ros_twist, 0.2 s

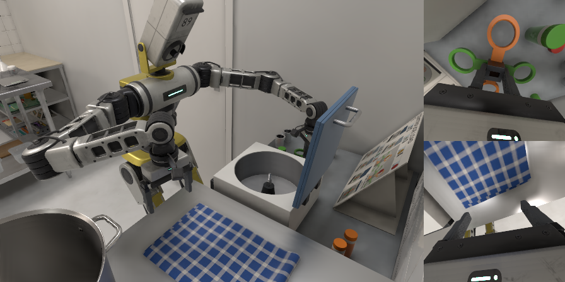R 390 -310 217, 0 0 -100, -17 -98 0, 110. L 545 290 80, 1 0 -100, -73 69 -1, 34. Base. Camera 837 -663 714, -55 66 -51, 78 63 -3

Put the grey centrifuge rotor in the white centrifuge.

right_twist: {linear: {x: 0.000, y: 0.000, z: 0.000}, angular: {x: 0.00, y: 0.00, z: 0.00}}
right_gripper: {position: 0.110}
left_twist: {linear: {x: -0.027, y: -0.053, z: 0.260}, angular: {x: -0.02, y: -0.04, z: -0.11}}
left_gripper: {position: 0.000}
cmd_vel: {linear: {x: 0.000, y: 0.000}, angular: {z: 0.00}}
